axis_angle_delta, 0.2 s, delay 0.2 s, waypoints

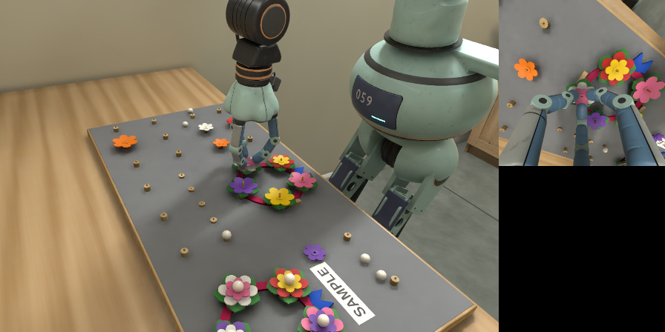R 436 48 52, 1 0 -100, -3 100 0, 15, tips 0 -13 146, 14 8 146, -15 8 146. Base. Camera 752 558 437, -44 -70 -56, -86 50 5

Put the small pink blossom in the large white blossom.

position: 0.0 0.0 0.2; gripper: 4.6; thumb: 0.0 -1.7 0.1; index: 1.3 0.7 0.1; middle: -1.2 0.7 0.1
base: -0.1 0.0 0.0
